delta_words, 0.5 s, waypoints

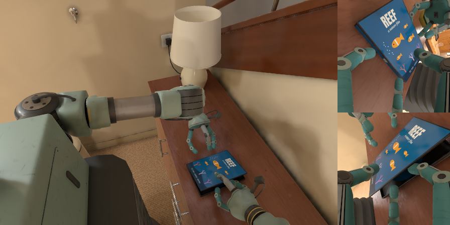R 157 665 273, -33 52 79, 40 83 -38, 51, tips 0 -37 146, 32 18 146, -22 14 145. L 121 668 428, 22 53 -82, 14 -85 -51, 76, tips 0 48 147, 40 -21 147, -43 -12 147. Camera 717, -4 72 69, 100 5 0

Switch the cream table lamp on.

R up 40 away 40 tipnear 4 cw 14 tipleft 10 open 8t500500500i501500500m491505501 L left 20 up 40 away 20 ccw 1 open 4i502497500m501488500
